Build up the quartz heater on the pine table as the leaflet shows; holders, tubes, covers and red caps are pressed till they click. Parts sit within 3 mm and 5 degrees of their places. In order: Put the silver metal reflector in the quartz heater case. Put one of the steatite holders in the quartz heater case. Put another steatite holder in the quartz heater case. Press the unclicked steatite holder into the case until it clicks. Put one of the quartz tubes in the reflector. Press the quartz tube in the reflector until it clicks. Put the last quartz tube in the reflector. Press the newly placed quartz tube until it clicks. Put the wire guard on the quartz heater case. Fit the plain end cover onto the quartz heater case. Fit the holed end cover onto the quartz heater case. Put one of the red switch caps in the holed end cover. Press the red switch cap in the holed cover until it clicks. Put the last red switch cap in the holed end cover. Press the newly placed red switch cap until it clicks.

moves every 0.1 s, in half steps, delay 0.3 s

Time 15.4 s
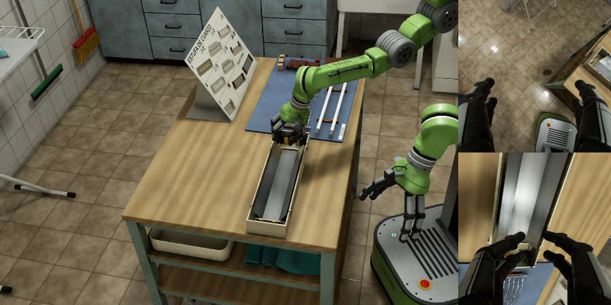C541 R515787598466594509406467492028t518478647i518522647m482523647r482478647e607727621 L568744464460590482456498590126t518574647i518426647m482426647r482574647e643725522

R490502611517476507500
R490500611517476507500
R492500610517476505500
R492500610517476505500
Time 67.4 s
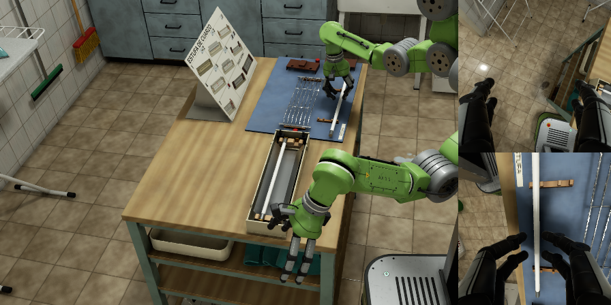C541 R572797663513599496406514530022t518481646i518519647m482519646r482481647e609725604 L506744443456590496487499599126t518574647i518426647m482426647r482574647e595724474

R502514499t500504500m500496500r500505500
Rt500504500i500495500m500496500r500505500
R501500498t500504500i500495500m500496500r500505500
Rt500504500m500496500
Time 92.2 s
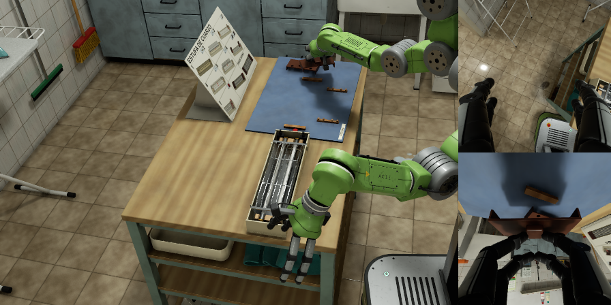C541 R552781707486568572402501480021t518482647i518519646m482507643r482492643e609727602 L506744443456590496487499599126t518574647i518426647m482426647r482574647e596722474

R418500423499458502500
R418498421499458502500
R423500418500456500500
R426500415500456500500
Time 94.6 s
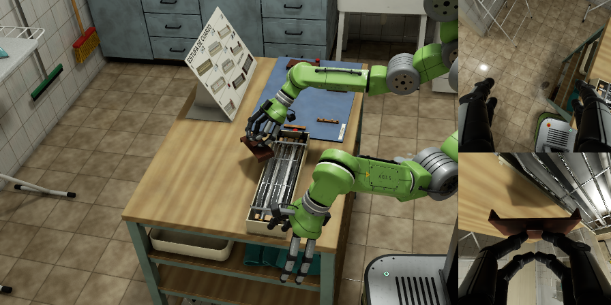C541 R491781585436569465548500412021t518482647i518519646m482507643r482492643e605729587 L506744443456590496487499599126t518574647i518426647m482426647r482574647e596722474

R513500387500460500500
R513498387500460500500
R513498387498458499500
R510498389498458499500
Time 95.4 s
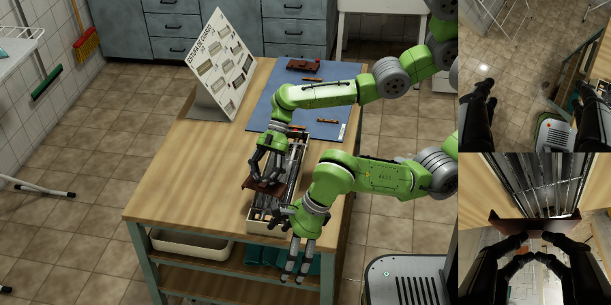C541 R496781537466568435589500454021t518482647i518519646m482507643r482492643e593727581 L506744443456590496487499599126t518574647i518426647m482426647r482574647e596722474

R504524487500494500500
hold
R504500501
hold
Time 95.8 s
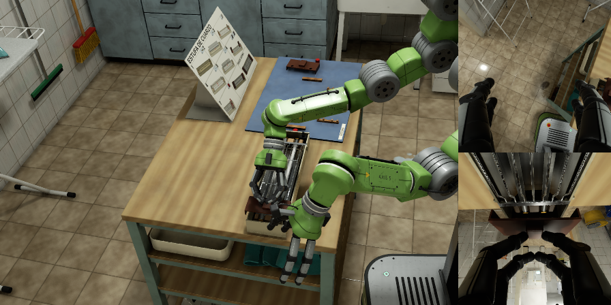C541 R497785520481569430596500473021t518482647i518519646m482507643r482492643e584725576 L506744442456590496487499599126t518574647i518426647m482426647r482574647e596722474

hold
hold
R500506500499502502500
R499514498501502502500
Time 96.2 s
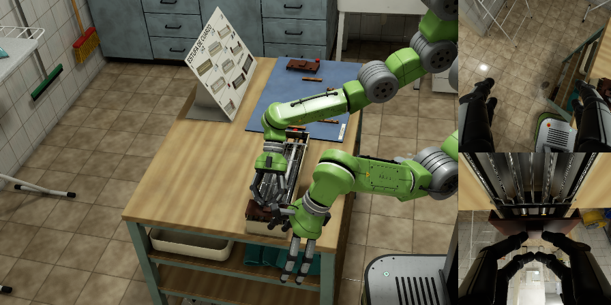C541 R498786519481568430596500474021t518482647i518519646m482507643r482492643e584725576 L506744443456590496487499599126t518574647i518426647m482426647r482574647e596722474

R500516500
R501514502
R503518505
R503516505
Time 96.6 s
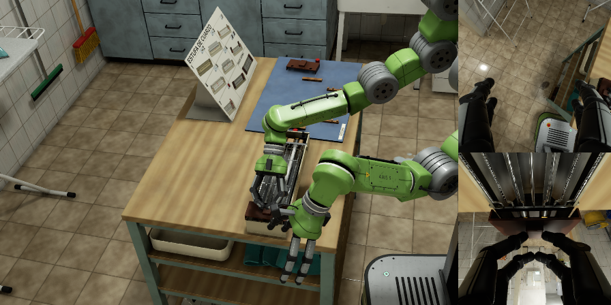C541 R497788519480569430596501473021t518482647i518519646m482507643r482492643e584726575 L506744443456590496487499599126t518574647i518426647m482426647r482574647e596722474

R503510503
hold
hold
R504512501
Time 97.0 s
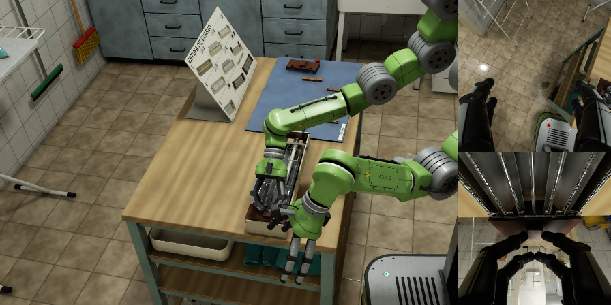C541 R497792519480568430596501473021t518482647i518519646m482507643r482492643e583727575 L506744443456590496487499599126t518574647i518426647m482426647r482574647e596722474

R503524503
R505532504
R508540502
hold
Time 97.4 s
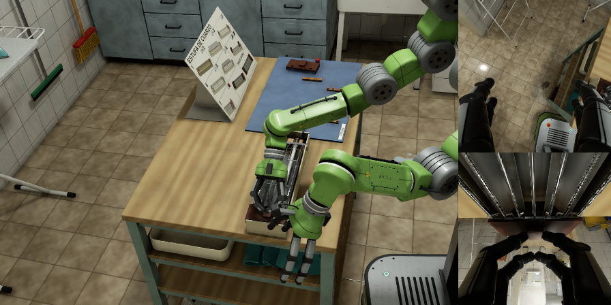C541 R497792519479568430596501473021t518483646i518520646m482507643r482492643e583727575 L506744443456590496487499599126t518574647i518426647m482426647r482574647e596722474

R507536504502500499500
R507522504
R508506502
R506496502
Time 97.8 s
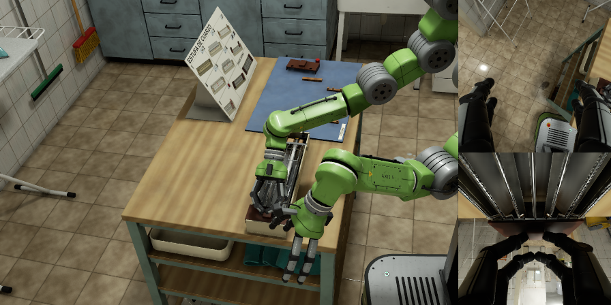C541 R497793519478568430596502472021t518484646i518521645m482507643r482492643e582727575 L507744443456590496487498599126t518574647i518426647m482426647r482574647e596722474

R504488501e504494501
R504488501e500492500 Le498506499
Re498496501
hold
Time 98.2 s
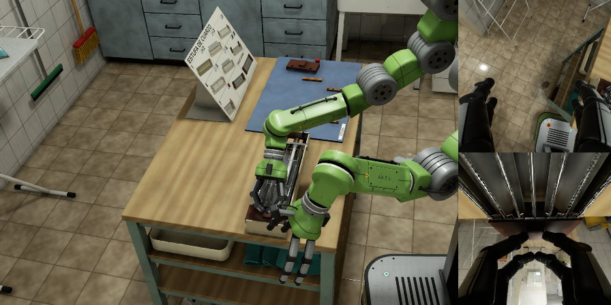C541 R497792519479569430596501472021t518483646i518520646m482507643r482492643e583727575 L506744443456590496487499599126t518574647i518426647m482426647r482574647e596722474

hold
Rt500507498i500490497
R501504502t500496501i500501500m500499500
R501506502t500494502i500504501m500501500r500499500
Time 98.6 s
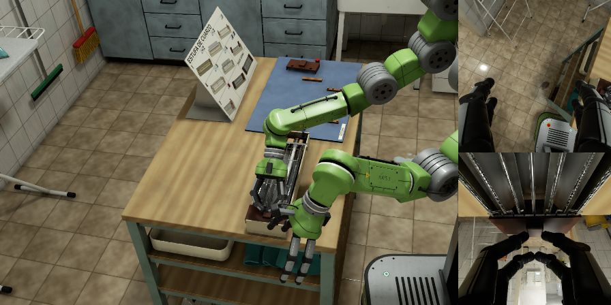C541 R497791519479568430596502472013t518487645i518516645m482507643r482492643e584727575 L506744443456590496487498599126t518574647i518426647m482426647r482574647e596723474

Rt500492502i500505501m500502500r500498500
Rt500493501i500506501m500503500r500497500
R504502501t500495500i500506501m500503500r500497500
R506496502t500494500i500509501m500508501r500492501
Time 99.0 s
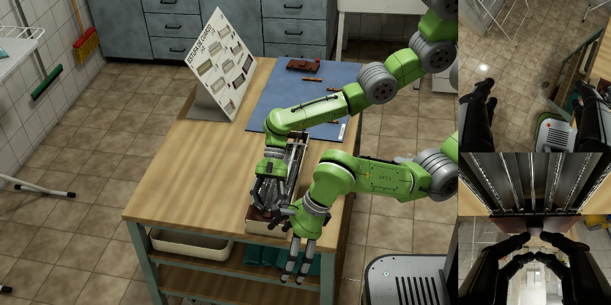C541 R497791519479568430596502472018t518484646i518517645m482508643r482492643e583726575 L506744443456590496487499599126t518574647i518426647m482426647r482574647e596723474

R504484501t500496500i500509501m500511502r500490502
R504468501i500504500m500511503r500490503
R502460501i500499500m500508503r500492503
R504474501m500505502
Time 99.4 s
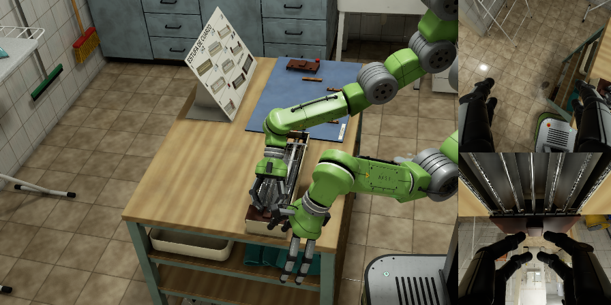C541 R497790519479569430596501472030t518477646i518524646m482513643r482487643e584726575 L506744443456590496487499599126t518574647i518426647m482426647r482574647e596723474

Rm500503501r500497501
hold
hold
R501498502
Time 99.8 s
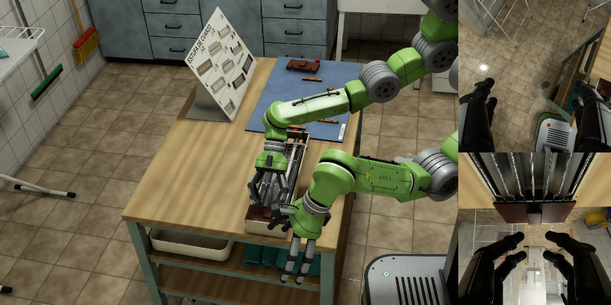C541 R497784519479569430596502472033t518476646i518525646m482522646r482478646e585725575 L506744443456590496487499599126t518574647i518426647m482426647r482574647e596723474

hold
B499495500
B497485500
B495473500
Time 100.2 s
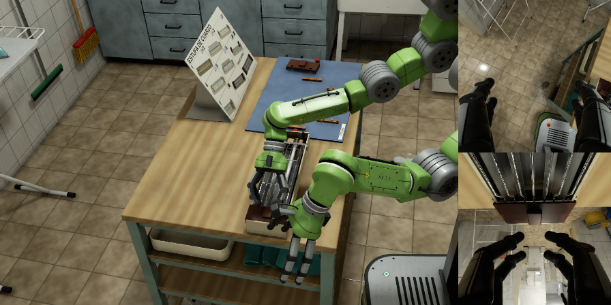C541 R497784519479569430596501472032t518476646i518524646m482523647r482477646e585725576 L506744443456590496487499599126t518574647i518426647m482426647r482574647e596723474

B493463500
B491454500
R504498507 B490446500
B489440500
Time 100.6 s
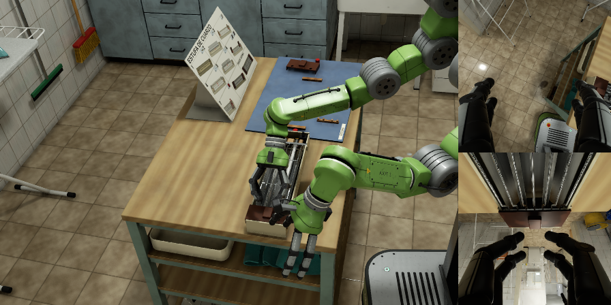C541 R500785528479569431596501472032t518476646i518524646m482523647r482477646e588725586 L509744451456590496487498599126t518574647i518426647m482426647r482574647e599723484

B488437501
B488436501
B488435500
B488437500
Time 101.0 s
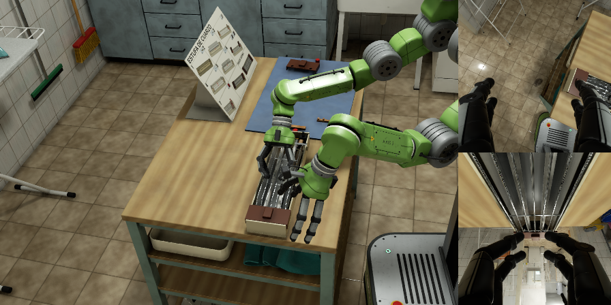C541 R506784550479568430596501472032t518476646i518524646m482523647r482477646e593725603 L515744474456590496487499599126t518574647i518426647m482426647r482574647e604723502

B489441500
B490447500
B491454500
B493463500
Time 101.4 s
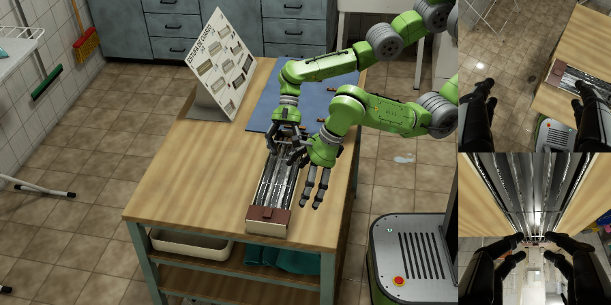C541 R513784577479568430596501473032t518476646i518524646m482523647r482477646e600725630 L522744500456590496487499599126t518574647i518426647m482426647r482574647e611723529

B495473500
B497484500
hold
hold
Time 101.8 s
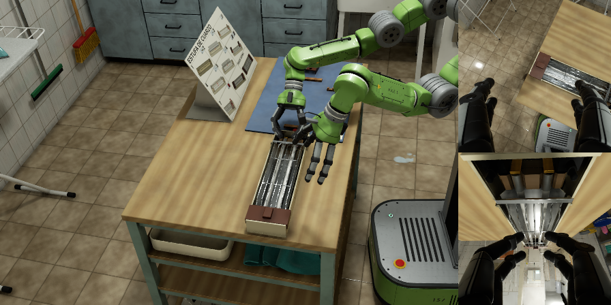C541 R519784596479568430596501473032t518476646i518524646m482523647r482477646e606725650 L528744519456590495487499599126t518574647i518426647m482426647r482574647e617723548

hold
hold
hold
hold
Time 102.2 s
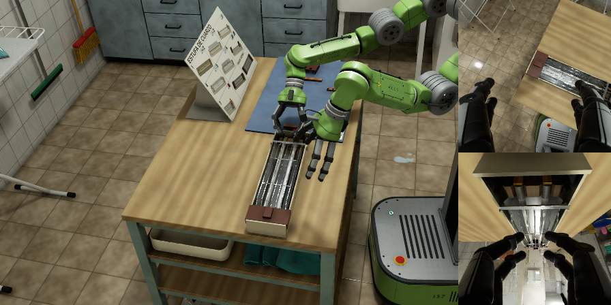C541 R519785597479569430596501473032t518476646i518524646m482523647r482477646e607725654 L528744520456590496487499599126t518574647i518426647m482426647r482574647e618723552

R504474509501502498500
R504456514502506492500t500499500i500501500m500502500r500498500
R510466538506520479500
R515488564510534463500
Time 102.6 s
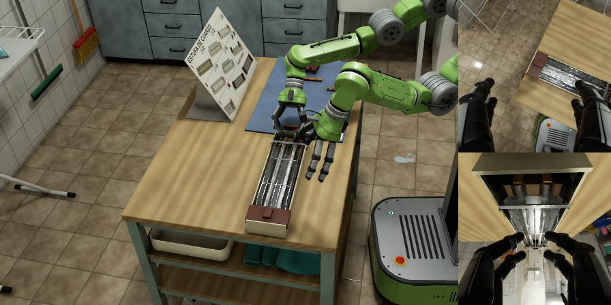C541 R519784597479569430596501472032t518476646i518524646m482523647r482477646e607725653 L528744521456590496487499599126t518574647i518426647m482426647r482574647e618723552

R517500580514542456500
R516504583516544457500
R518506586516546459500
R518506586516548459500
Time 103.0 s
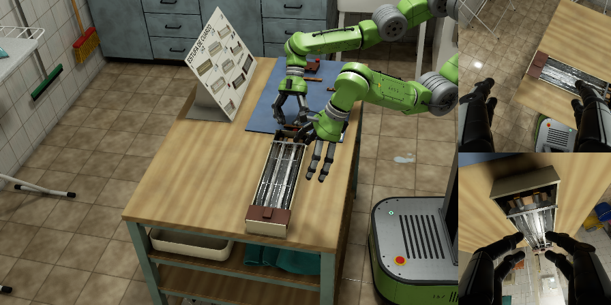C541 R521779607481576438588486455034t518475646i518525646m482525647r482475646e609722655 L528744520456590496487498599126t518574647i518426647m482426647r482574647e618723552

R518506584517550461500
R518504584520550464500
R518506584522552467500
R518506584521552470500
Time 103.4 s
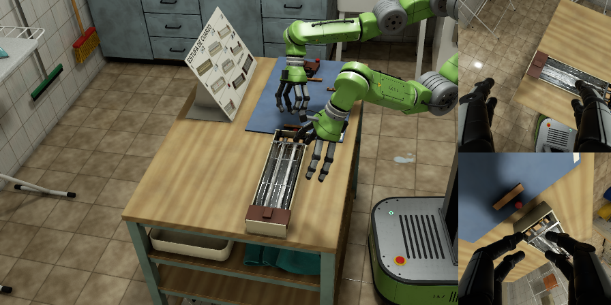C541 R525780626487587453561470426034t518475646i518525646m482525647r482475646e610718658 L528744521456590496487499599126t518574647i518426647m482426647r482574647e618723552

R518506584522554473500
R518506584524556473500
R518506584523556477500
R516506583524556480500
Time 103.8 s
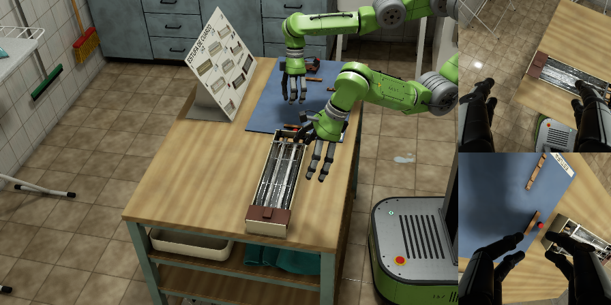C541 R528782644493595470521472406034t518475646i518525646m482525647r482475646e610714661 L528744520456590496487499599126t518574647i518426647m482426647r482574647e618723552

R519506582526556482500
R519506582527556487500e491498510
R519508582528556489500e493504509
R517506581529556492500e489502509
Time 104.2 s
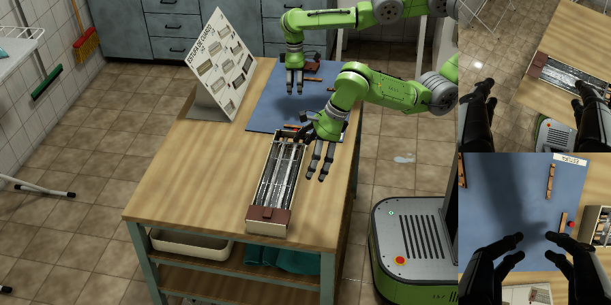C541 R531783662500599489477489403034t518475646i518525646m482525647r482475646e608711663 L528744520456590496487499599126t518574647i518426647m482426647r482574647e618723552

R517506581531556494500e489498509
R519508582532556496500e489504509 Le498498499
R519506582533556501500
R517506581532556503500
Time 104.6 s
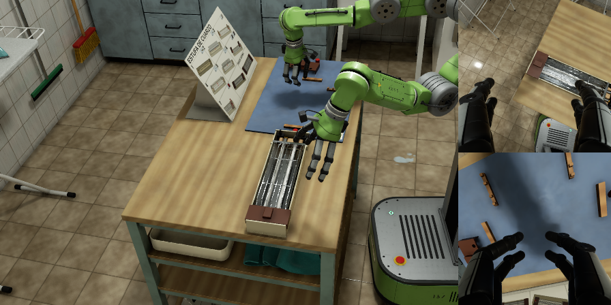C541 R535785680507599507440510421034t518475646i518525646m482525647r482475646e607711665 L528744521456590496487499599126t518574647i518426647m482426647r482574647e618723552

R517506581534554505500
R517508581535554508500
R519508582537552510500
R517506581538550513500
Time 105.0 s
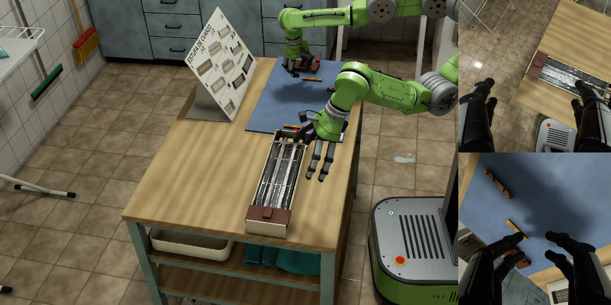C541 R539787701515595528411525461034t518475646i518525646m482525647r482475646e604712668 L528744521456590496487499599126t518574647i518426647m482426647r482574647e618723552

R517508581537550515500
R519508582538548519500
R519508582540546521500
R518510578538542521500
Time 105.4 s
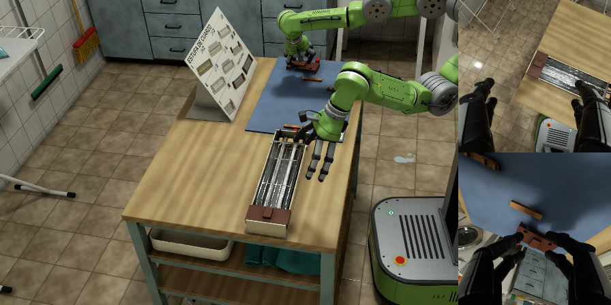C541 R542788716521588543403523499034t518475646i518525646m482525647r482475646e602713671 L528744521456590496487499599126t518574647i518426647m482426647r482574647e618723552

R513520558529532516500
R507528533518518509500
R504520514509508505500
hold
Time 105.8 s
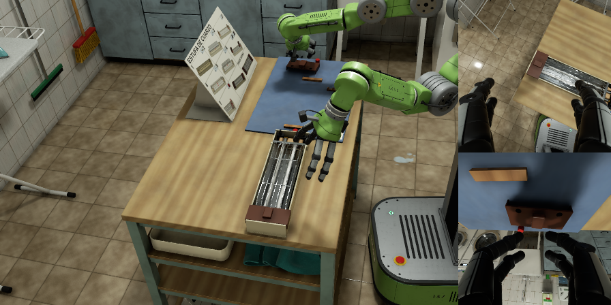C541 R546790734526577558407505535034t518475646i518525646m482525647r482475646e599715675 L528744521456590496487499599126t518574647i518426647m482426647r482574647e618723552

hold
hold
hold
R499516496500498500500
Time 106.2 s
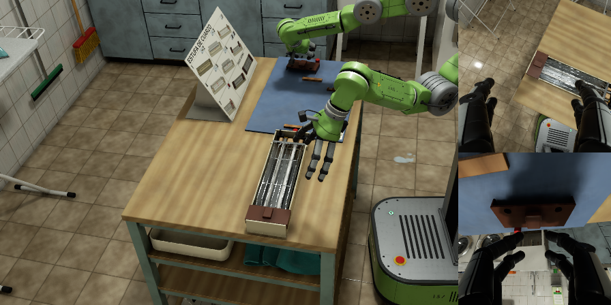C541 R546793737528575561409500541034t518475646i518525646m482525647r482475646e597717676 L528744521456590496487499599126t518574647i518426647m482426647r482574647e618723552

R500530494t500502500i500498500m500497500r500502500
R501528496502498501500t500505500i500492500m500495500r500508500
R501516498i500490500r500510500
Rt500505500i500496500m500495500r500505500
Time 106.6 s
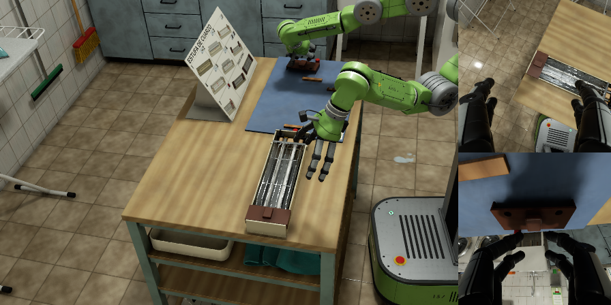C541 R546796736527575561409500541034t518475646i518525646m482525647r482475646e597717676 L528744521456590496487499599126t518574647i518426647m482426647r482574647e618723552

Rt500505500i500501500m500495500r500504500
R502500499t501500500i500501500m500495500
Rt500502499i500493498m500496499r500505499
Rt500505498i500486496m500493497r500509497
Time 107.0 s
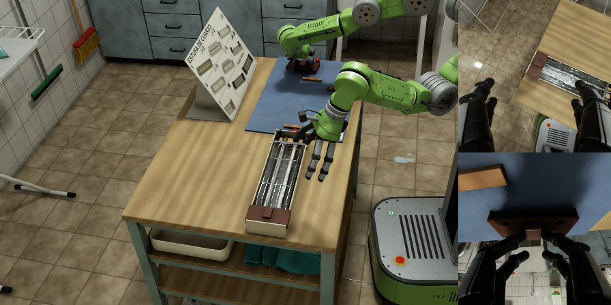C541 R546799736527574562408500540024t518480647i518519647m482520647r482483646e596719676 L528744521456590496487499599126t518574647i518426647m482426647r482574647e618723552

R502500501t500509496i500484495m500490495r500512495
Rt500510496i500487495
Rt500511497i500487496m500494498r500506498
Rt500511497
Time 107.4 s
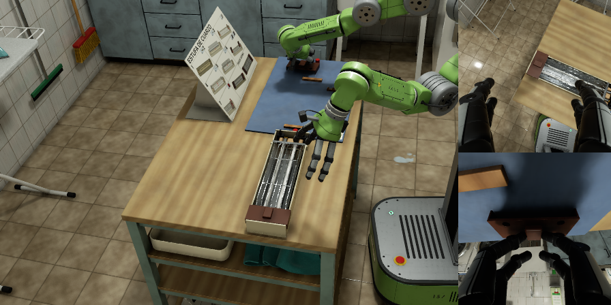C541 R546799736526574562408500540022t518480647i518518646m482513645r482489645e596719676 L528744521456590496487499599126t518574647i518426647m482426647r482574647e618723552

Rt500510497i500486496
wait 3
R504476499e511508497
R504448499e521508493
R502416499500498500500
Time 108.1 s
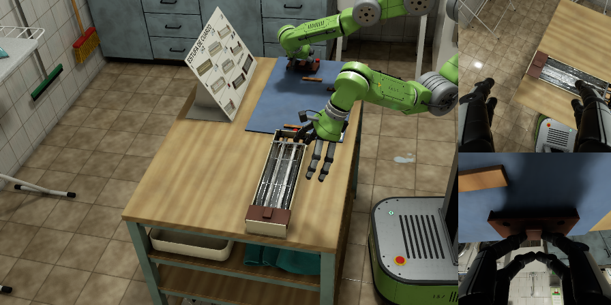C541 R546799736526574562408500540021t518481647i518518647m482508643r482495643e596719676 L528744521456590496487499599126t518574647i518426647m482426647r482574647e618723552

R498400491500494500500
R487416465501474498500
R473444441501454498500
R465472426501442498500
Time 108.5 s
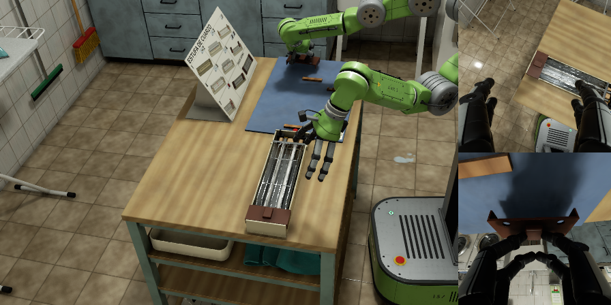C541 R546789736526574562408499539021t518481647i518518647m482508643r482495643e600719675 L528744521456590496487499599126t518574647i518426647m482426647r482574647e618723552

R460488420500438500500
R456498419500438500500
R455500421502436501500
R455500423500436500500
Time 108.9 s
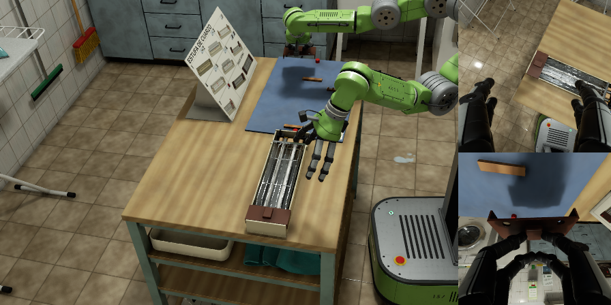C541 R540776725507575566401500511021t518481647i518518647m482508643r482495643e611720668 L528744521456590496487499599126t518574647i518426647m482426647r482574647e618723552

R453500423500436500500
R454500421499436502500
R457500422499434502500
R459498424499434502500
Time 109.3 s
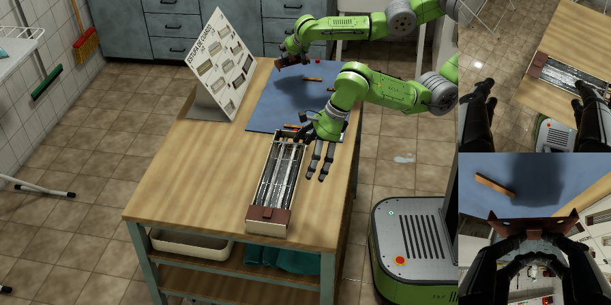C541 R530776708477574563406500465021t518481647i518518647m482508643r482495643e621723662 L528744521456590496487499599126t518574647i518426647m482426647r482574647e618723552

R459498422499434502500
R464500421498436499500
R468500422498436499500
R474500422499436502500
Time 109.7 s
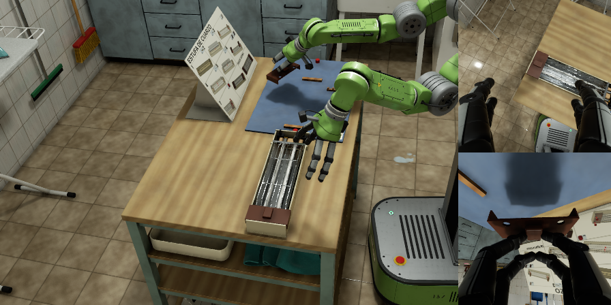C541 R519776690450574545433500426021t518481647i518518647m482508643r482495643e627725661 L528744520456590496487499599126t518574647i518426647m482426647r482574647e618723552

R483500420499434502500
R494500417498434499500
R501498415498434499500
R510498413498434501500
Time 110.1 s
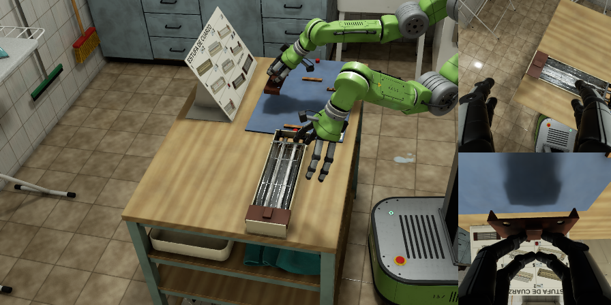C541 R511776670434574514480501402021t518481647i518518647m482508643r482495643e629725660 L528744521456590496487499599126t518574647i518426647m482426647r482574647e618723552

R516498413498434501500i499485494
R523500411498436499500
R523500409498436499500
R523500409498434499500
